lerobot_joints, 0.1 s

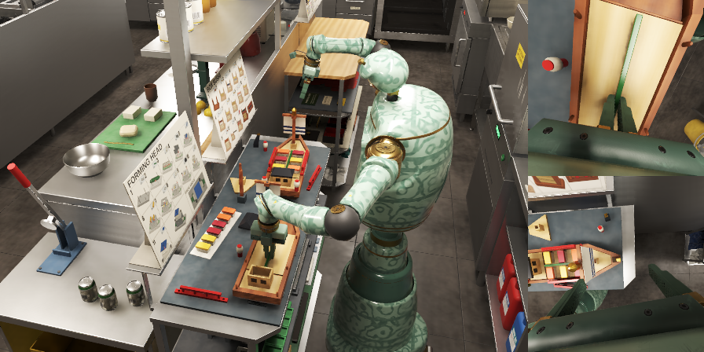R joints 146 77 -126 112 132 -104 55, 428 -400 1178, 25 4 -97, 18 -98 0, 110. L joints 94 79 -107 114 107 -87 -28, 375 401 954, 0 0 -100, -100 0 0, 7. Torso joints 382. Base. Camera 67 1542 2081, 22 -79 -57, -97 -26 -2
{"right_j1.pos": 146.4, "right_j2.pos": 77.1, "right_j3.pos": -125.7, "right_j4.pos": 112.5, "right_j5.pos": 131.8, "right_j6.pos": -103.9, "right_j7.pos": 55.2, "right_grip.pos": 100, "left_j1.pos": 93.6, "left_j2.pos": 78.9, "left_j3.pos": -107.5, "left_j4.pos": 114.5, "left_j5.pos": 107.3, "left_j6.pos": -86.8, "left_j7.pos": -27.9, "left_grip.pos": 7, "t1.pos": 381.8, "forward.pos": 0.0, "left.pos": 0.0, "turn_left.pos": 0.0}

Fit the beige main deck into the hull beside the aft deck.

{"right_j1.pos": 146.4, "right_j2.pos": 77.1, "right_j3.pos": -125.7, "right_j4.pos": 112.5, "right_j5.pos": 131.8, "right_j6.pos": -103.9, "right_j7.pos": 55.2, "right_grip.pos": 100, "left_j1.pos": 93.5, "left_j2.pos": 78.8, "left_j3.pos": -107.5, "left_j4.pos": 114.4, "left_j5.pos": 107.3, "left_j6.pos": -86.8, "left_j7.pos": -27.9, "left_grip.pos": 43, "t1.pos": 381.8, "forward.pos": 0.0, "left.pos": 0.1, "turn_left.pos": 0.0}
